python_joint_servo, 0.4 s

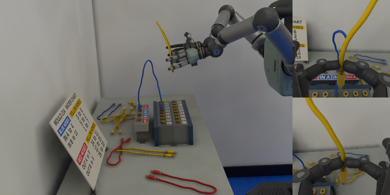R joints 137 30 -119 120 -62 -47 -94, 674 -131 365, 98 -1 -19, -1 -100 0, 0, tips 0 -5 130, 23 77 145, 0 13 129, -23 77 145. L joints 141 25 -126 118 -51 -42 -98, 684 98 367, 98 -7 -21, -7 -100 0, 2, tips 0 11 129, 23 -78 145, 0 -8 131, -23 -78 145. Torso joints 620. Base. Camera 766 1856 726, 3 -95 -30, -100 -1 -5
right.servo_j([2.388, 0.516, -2.085, 2.095, -1.090, -0.813, -1.635])
right.gripper.move(0.000)
right.move_thumb(0.000, -0.005, 0.130)
right.move_index(0.023, 0.077, 0.145)
right.move_middle(0.000, 0.013, 0.129)
right.move_ring(-0.023, 0.077, 0.145)
left.servo_j([2.462, 0.441, -2.191, 2.051, -0.890, -0.738, -1.702])
left.gripper.move(0.002)
left.move_thumb(0.000, 0.011, 0.129)
left.move_index(0.023, -0.078, 0.145)
left.move_middle(0.000, -0.008, 0.131)
left.move_ring(-0.023, -0.078, 0.145)
torso.move(0.620)
base.move(0.000, 0.000, 0.000)

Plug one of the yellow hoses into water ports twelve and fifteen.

right.servo_j([2.190, 0.334, -2.148, 2.014, -1.126, -0.986, -1.467])
right.move_thumb(0.000, 0.005, 0.123)
right.move_middle(0.000, 0.000, 0.123)
left.servo_j([2.169, 0.715, -2.216, 2.054, -0.387, -0.890, -2.331])
left.gripper.move(0.000)
left.move_thumb(0.000, -0.006, 0.117)
left.move_index(0.023, -0.077, 0.145)
left.move_middle(0.000, 0.018, 0.110)
left.move_ring(-0.023, -0.077, 0.145)
